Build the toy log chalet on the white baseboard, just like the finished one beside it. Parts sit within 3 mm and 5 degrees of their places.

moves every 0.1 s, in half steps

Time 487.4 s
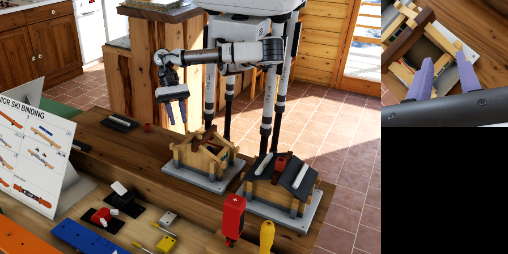C531 R489650503520577439405499468032e566594525

R459514532500538500500
R459514532503538500500
R457514534501538501500
R459514535500538500500e500534483
R459514535500540500500e497552477
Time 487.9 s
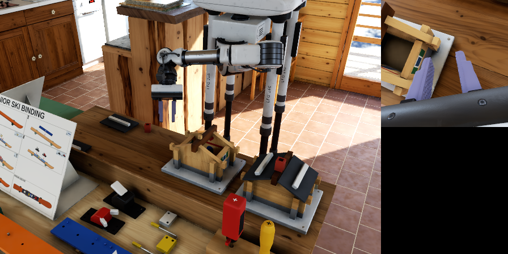C531 R478653512498577436400499503032e565598523

R457514534500540500500e494542483
R457514534500538500500
R460514536500538500500
R460514536500538500500
R459514538501538501500
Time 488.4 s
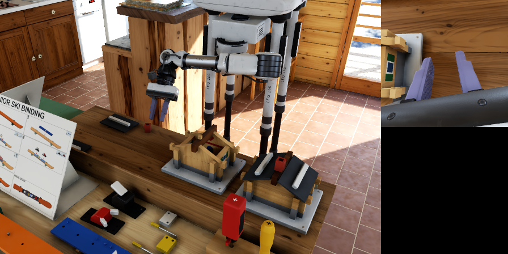C531 R467657521476577441407500537032e564606520

R459514538501538501500
R459512538500540500500
R460512536500540500500
R460514536500538500500
R460514539500538500500
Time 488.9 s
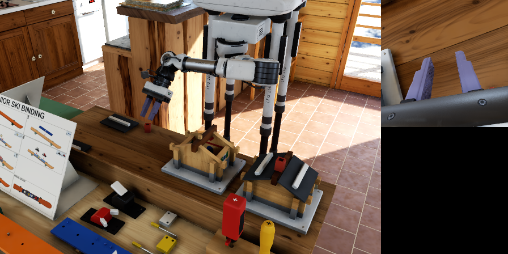C531 R456660531457577453426500567032e562610518

R460514539500538500500
R460514539501540501500
R460514539501540501500
R462512541500538500500
R463512539500538500500
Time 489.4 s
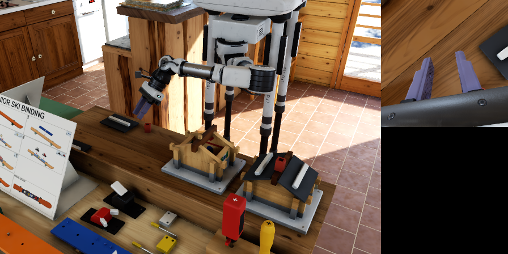C531 R446664542444577471454500589032e559616516

R463514539500538500500
R463514539500538500500
R462514541500540500500
R462514541501540501500
R464514541501538501500
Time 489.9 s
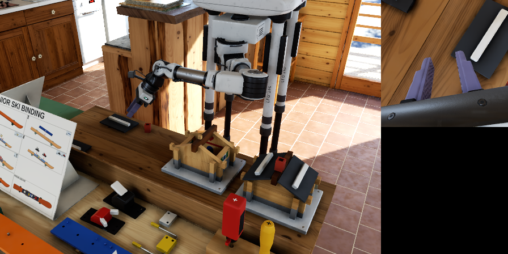C531 R436668552437577492488500599032e553621515

R464512541500538500500
R464512541500538500500
R466514539500538500500
R466514539500538500500
R467514541500540500500
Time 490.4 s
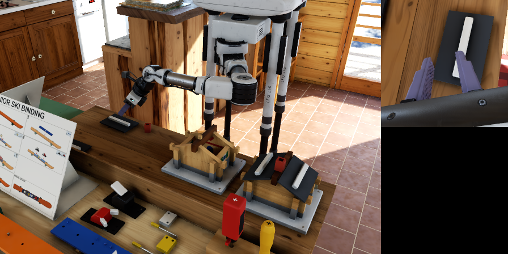C531 R428671562438577512519501598032e543625514

R467514541500540500500
R469512539500538500500
R470510535500534500500
R476510530500528500500
R484508521500520500500
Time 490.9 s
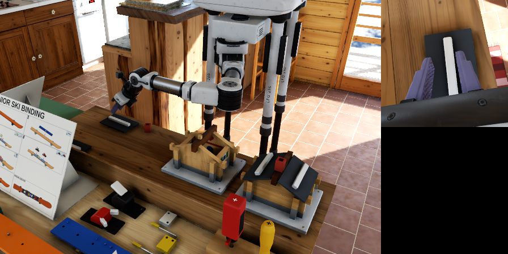C531 R419674572445578532551501586032e532631514

R490504513500512500500
R494502506
R499500501500502500500
hold
hold
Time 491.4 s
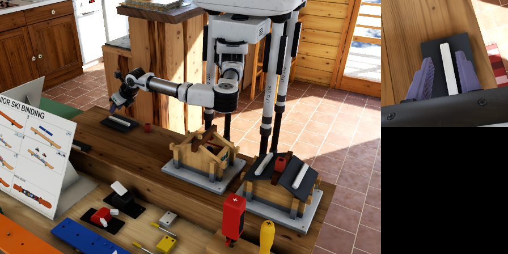C531 R418675574448578536558501582032e529632515

R500512500
R500526500
R500542500
R497552500501500501500
R499546501
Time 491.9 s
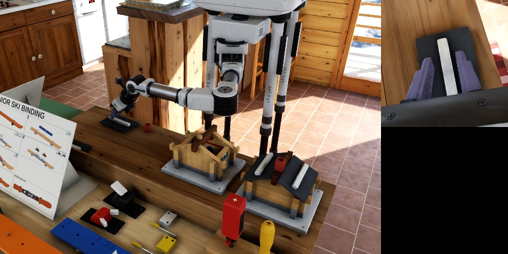C531 R417683574448577536558500582032e529636515

R500530500
R501514499
hold
hold
R500498500500498500468
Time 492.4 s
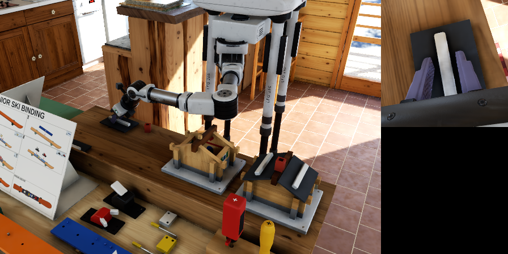C531 R417687574448577536557500582032e530639515

hold
R500500500
hold
hold
hold
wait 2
